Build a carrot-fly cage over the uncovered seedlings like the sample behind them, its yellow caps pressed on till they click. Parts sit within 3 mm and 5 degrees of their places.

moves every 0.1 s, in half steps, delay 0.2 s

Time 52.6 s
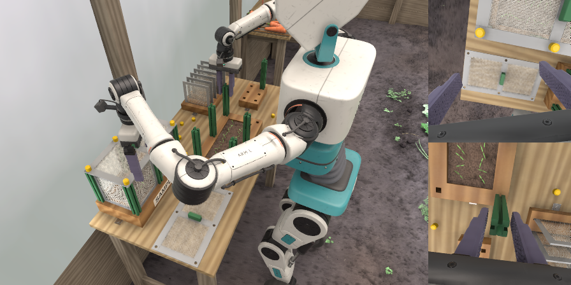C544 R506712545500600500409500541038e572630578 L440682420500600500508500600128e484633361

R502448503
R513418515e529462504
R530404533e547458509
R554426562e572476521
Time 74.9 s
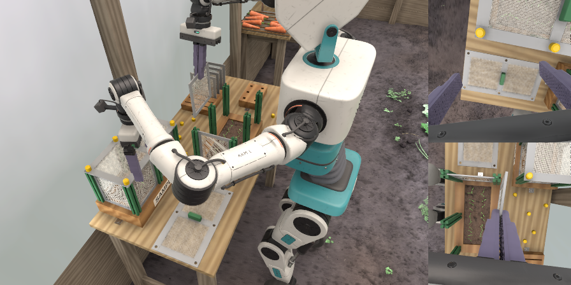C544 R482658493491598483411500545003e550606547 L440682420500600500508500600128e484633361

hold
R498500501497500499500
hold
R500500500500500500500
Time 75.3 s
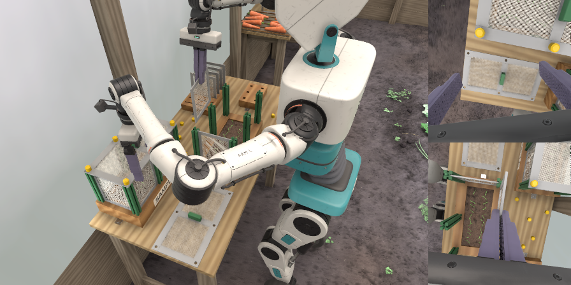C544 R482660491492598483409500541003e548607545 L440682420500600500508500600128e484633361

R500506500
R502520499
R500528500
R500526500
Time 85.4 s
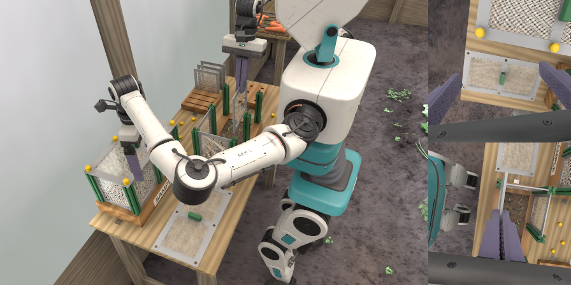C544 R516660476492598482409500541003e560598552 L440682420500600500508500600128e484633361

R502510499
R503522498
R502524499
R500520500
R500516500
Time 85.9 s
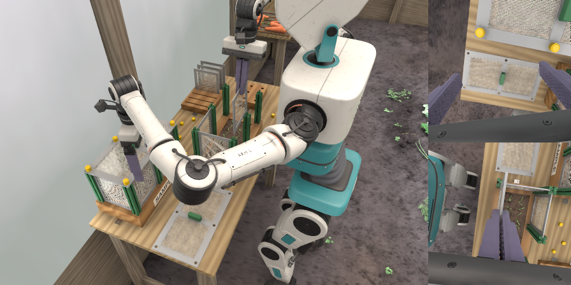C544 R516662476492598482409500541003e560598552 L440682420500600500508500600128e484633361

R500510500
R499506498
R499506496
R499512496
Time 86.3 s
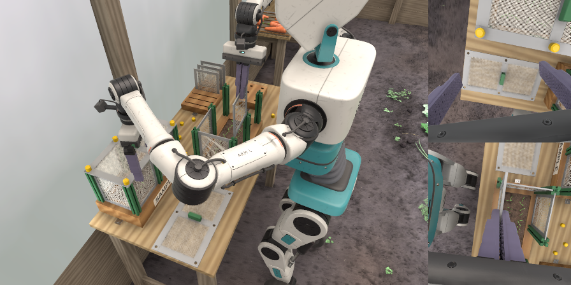C544 R516666476492598482409500541003e559600553 L440682420500600500508500600128e484633361

R500520500
R503532508495500503500
R505542514491500504500
R506556513491500504500
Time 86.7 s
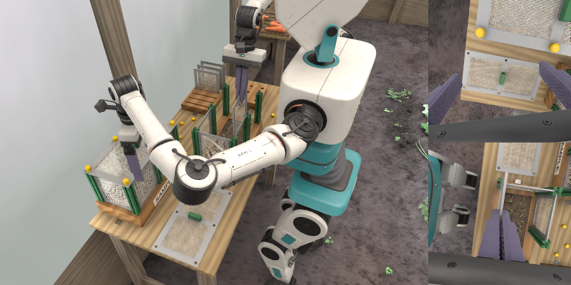C544 R516669475492598482409500541003e558601553 L440682420500600500508500600128e484633361

R506568508494500502500e500526522
R502578503
R500584500
R500584500
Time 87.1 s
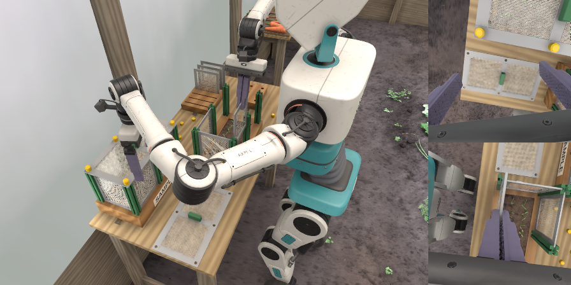C544 R517681478490597477409500541003e559607559 L440682420500600500508500600128e484633361

R500582500
R500568500
R500552500
R501528502
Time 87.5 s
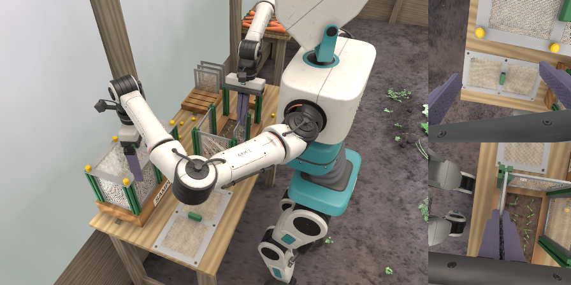C544 R517699477490597476409500541003e554614559 L440682420500600500508500600128e484633361

hold
hold
hold
R500500500500500500517
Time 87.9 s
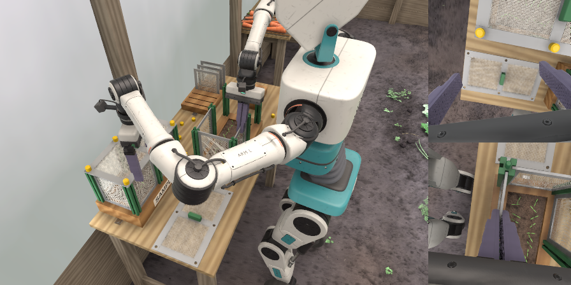C544 R517706478490597476409500541003e552617559 L440682420500600500508500600128e484633361

hold
hold
hold
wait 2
R500486500
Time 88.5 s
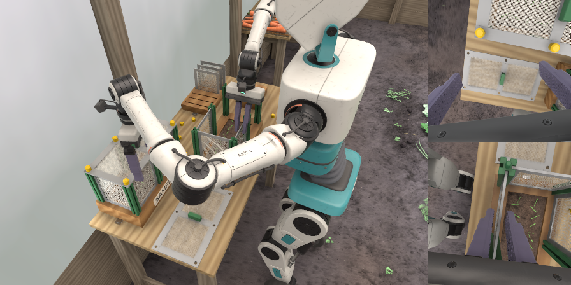C544 R517706478490597476409500541020e552617559 L440682420500600500508500600128e484633361

R499462503e514476503
R491442523500508500500
R482432556500522500500
R475446592500534500500
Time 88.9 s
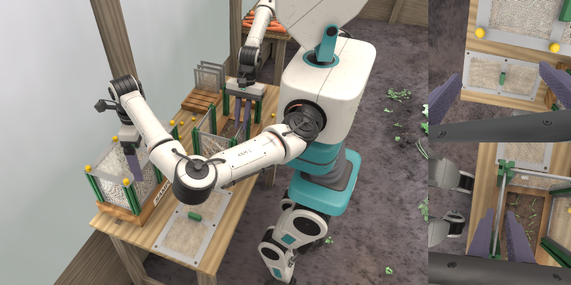C544 R517701478489597476409500541020e554615559 L440682420500600500508500600128e484633361

R466476614500542500500
R462500627500546500500
R462508629500548500500
R465506630502548499500e553510532
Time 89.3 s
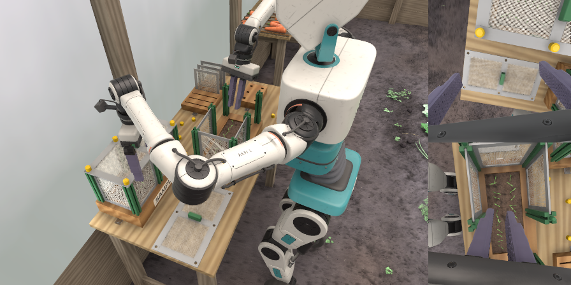C544 R511692499483596480423500564020e567612569 L440682420500600500508500600128e484633361

R464506628502548499500e545506523
R462504629503548501500
R462506629503548501500
R463506631500548500500
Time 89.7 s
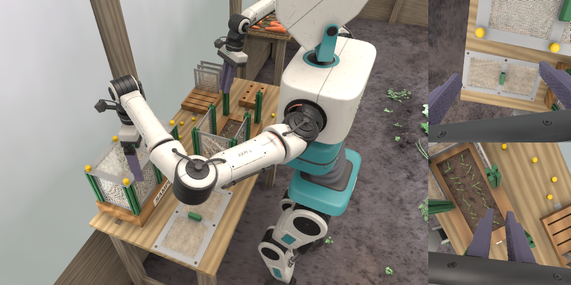C544 R503694528478597487452501588020e579615577 L440682420500600500508500600128e484633361

R465506630500548500500
R465504630503546501500
R464506628503546501500e491502497
R464506628503548501500
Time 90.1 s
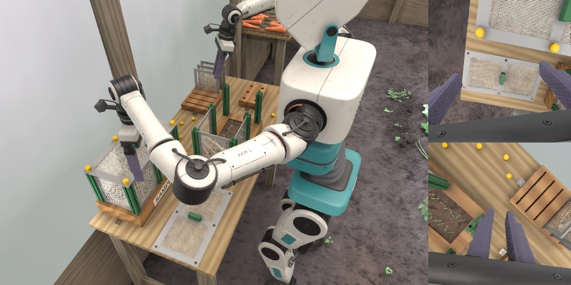C544 R495695557475597495486501599020e584619580 L440682420500600500508500600128e484633361

R464504628503548501500
R466520624503546501500
R470548612503540501500
R477578583501530502500
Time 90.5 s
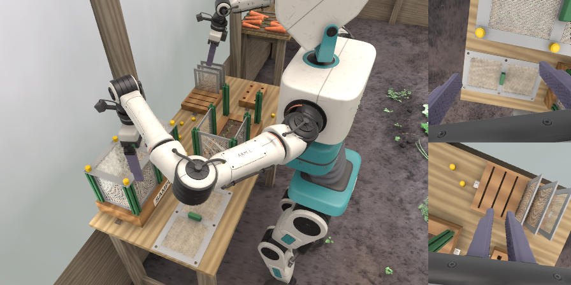C544 R488696586475597505522501597020e580621579 L440682420500600500508500600128e484633361

R484600544501518502500
R491596516
R496572501
R498542497
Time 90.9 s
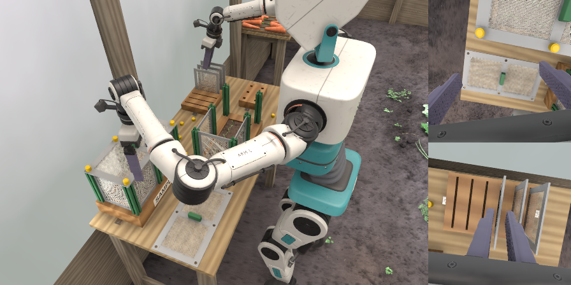C544 R484714601477597510541501591020e572631578 L440682420500600500508500600128e484633361

R499518498
hold
hold
hold
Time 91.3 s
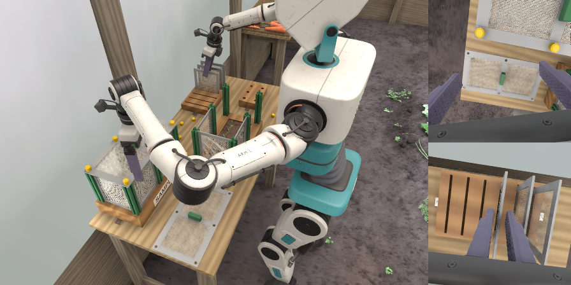C544 R484722601476597510541500591020e570636578 L440682420500600500508500600128e484633361

hold
R499500498
hold
hold
hold
R502500499500500500480
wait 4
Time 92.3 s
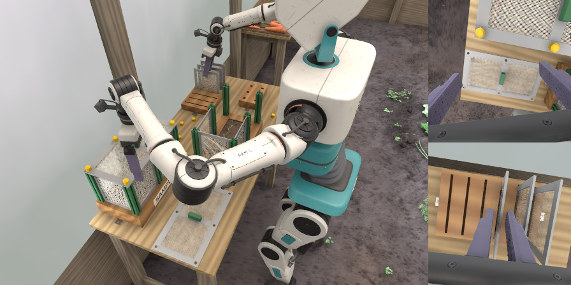C544 R484722601476597510541500591020e570636578 L440682420500600500508500600128e484633361

hold
R500488500
R500468500
R499448498
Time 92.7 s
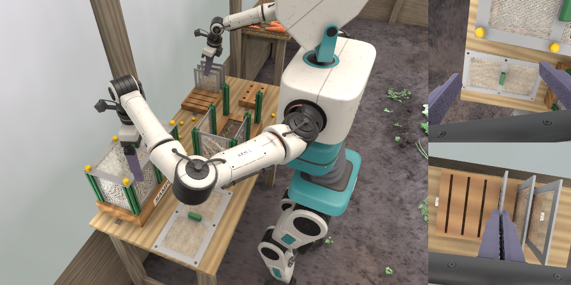C544 R484722601476597510541500591003e570636578 L440682420500600500508500600128e484633361

R499436498
R498424501e506460494
R500408500
R500392500
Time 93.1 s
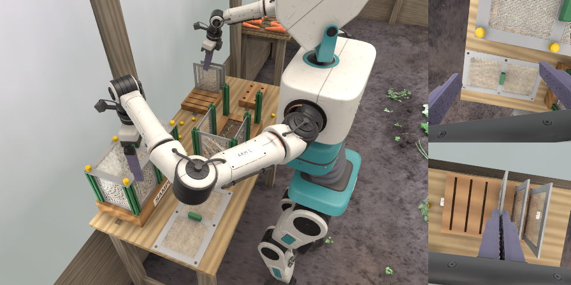C544 R483712601476597511541500591003e572631578 L440682420500600500508500600128e484633361

R501382497
R500380490500494500500
R503382476499486498500
R509390456501474497500
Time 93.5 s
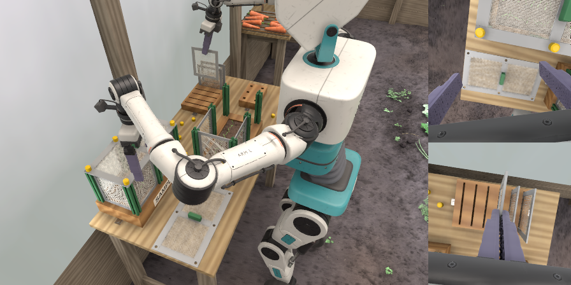C544 R483689601476597510541500591003e573621576 L440682420500600500508500600128e484633361

R511402430501460497500
R514424411499448498500
R517450399498440497500
R519472396499436496500e512482497
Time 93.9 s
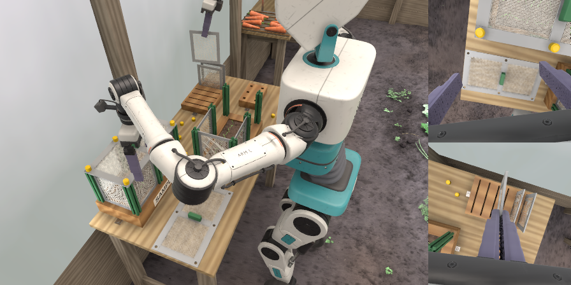C544 R485665591476597506522500598003e574612573 L440682420500600500508500600128e484633361

R519488393499436496500e509486496
R520496390498436497500
R521500392499436498500
R520500394501436497500
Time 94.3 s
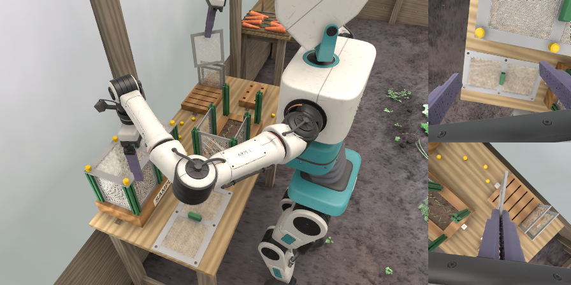C544 R489657568478597495475499597003e577608572 L440682420500600500508500600128e484633361

R520500394501436497500
R520500394501436497500
R522500396501438497500
R518508416501450497500e475494481
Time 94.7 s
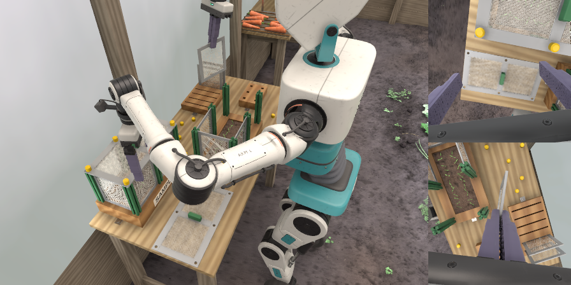C544 R493657544485598486432500573003e575608571 L440682420500600500508500600128e484633361

R512518446501468497500
R505518472499482498500
hold
R500502500
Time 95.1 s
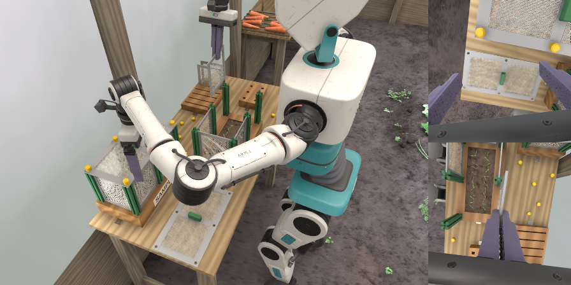C544 R497658526492598483410500543003e570607567 L440682420500600500508500600128e484633361

R500500500
hold
R501508502
R499520503501500502500
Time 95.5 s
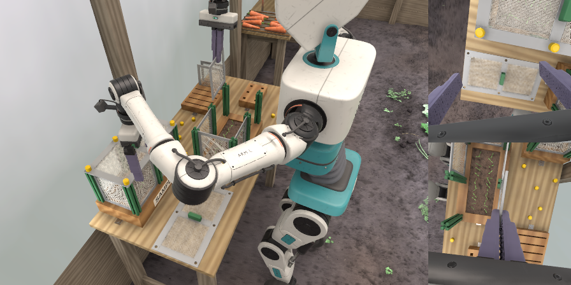C544 R498660525493598482408501540003e569608568 L440682420500600500508500600128e484633361

R499526503
R501524502
R500518500
R500514500
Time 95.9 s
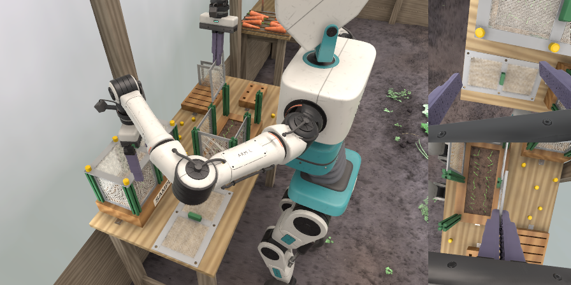C544 R498663525492598483408500540003e570609569 L440682420500600500508500600128e484633361

R502510499
R501506497
R498508497
R499514498
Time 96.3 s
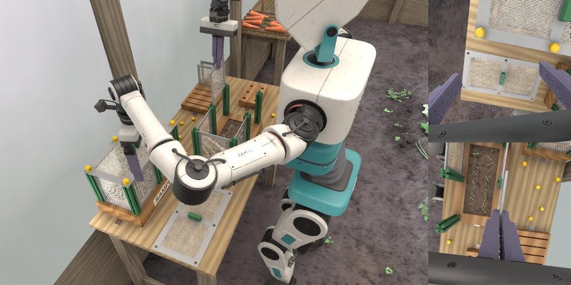C544 R498667525492598483408500540003e570610570 L440682420500600500508500600128e484633361

R502524503497500502500
R504536509492500503500
R505550514491500504500
R505564511492500503500
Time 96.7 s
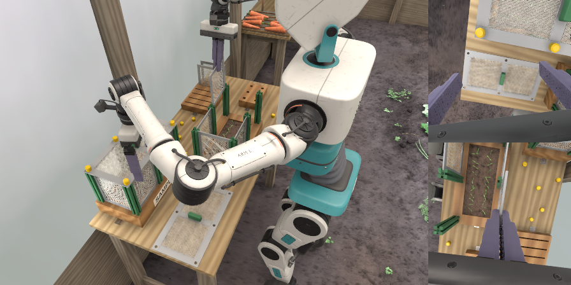C544 R498670525492598482408500540003e570612571 L440682420500600500508500600128e484633361

R503574505495500503500e510530518
R501582502498500501500
R500584500
R500584500
